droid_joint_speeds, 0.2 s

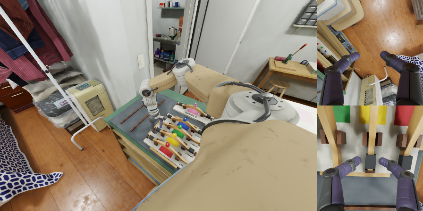R joints 84 40 -115 80 -71 8 34, 344 -367 53, -24 -1 -97, -10 99 1, 35, tips 0 -26 146, 0 25 146. L joints 110 34 -109 109 -78 13 51, 374 249 228, 0 0 -100, 39 92 0, 41, tips 0 29 146, 0 -29 146. Torso joints 635. Base. Head -48 43. Camera 72 -63 650, 49 -55 -68, -75 -67 0

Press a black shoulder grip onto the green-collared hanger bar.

[0.04, 0.01, 0.01, 0.02, -0.04, 0.02, 0.00, 0.72, 0.000, 0.000, 0.000, 0.000, 0.000, 0.000, 0.00, 0.00, 0.00, 0.00, 0.00, 0.00, 0.00, 0.67, 0.000, 0.000, 0.000, 0.000, 0.000, 0.000, 0.000, 0.000, 0.000, 0.00, 0.00, 0.00]
